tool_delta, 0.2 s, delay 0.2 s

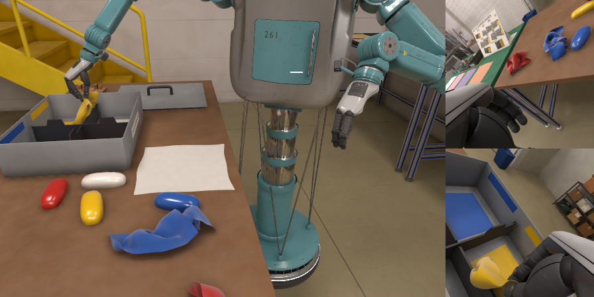R -514 380 1091, 6 100 3, -90 7 -43, 0, tips 16 38 125, 20 51 126, 4 48 126. L 290 337 669, 0 100 0, 57 0 82, 35, tips 15 -22 124, 21 -72 125, 4 -71 125. Base. Camera 510, 0 48 88, 100 0 0

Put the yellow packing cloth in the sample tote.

R492523510499500504500t501522491i500486494m500492497 L500500500500500500501t500501500i500500500m500499500 B500500500
